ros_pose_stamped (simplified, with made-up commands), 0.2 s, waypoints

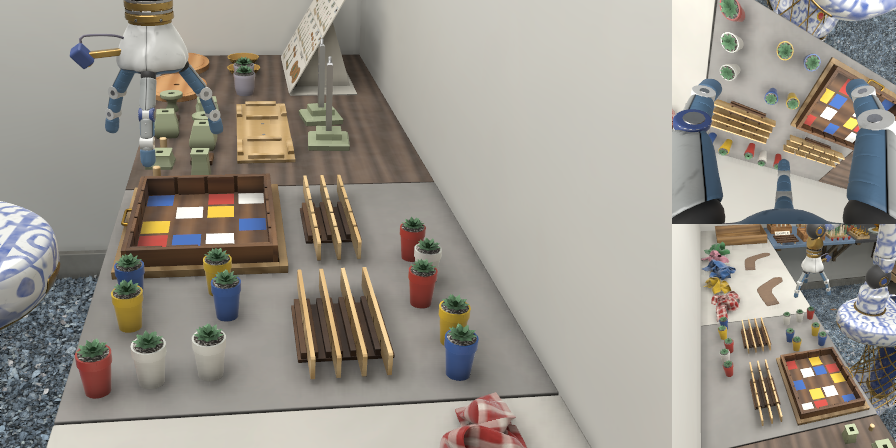R 393 43 285, 0 0 -100, 0 100 0, 142, tips 0 -82 147, 71 41 147, -71 41 147. Base. Camera 588 -954 639, 4 90 -44, 100 -3 2
pose: {position: {x: 0.3935, y: 0.0427, z: 0.2848}, orientation: {x: 0.000, y: 1.000, z: -0.002, w: 0.000}}
gripper: {position: 0.1421}
thumb: {thumb_x: 0.0000, thumb_y: -0.0818, thumb_z: 0.1467}
index: {index_x: 0.0707, index_y: 0.0408, index_z: 0.1467}
middle: {middle_x: -0.0707, middle_y: 0.0408, middle_z: 0.1467}
base: {forward: 0.0000, left: 0.0000, turn_left: 0.000}

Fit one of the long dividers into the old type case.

pose: {position: {x: 0.3937, y: 0.0429, z: 0.2847}, orientation: {x: 0.000, y: 1.000, z: -0.002, w: 0.000}}
base: {forward: 0.0062, left: 0.0439, turn_left: 0.039}
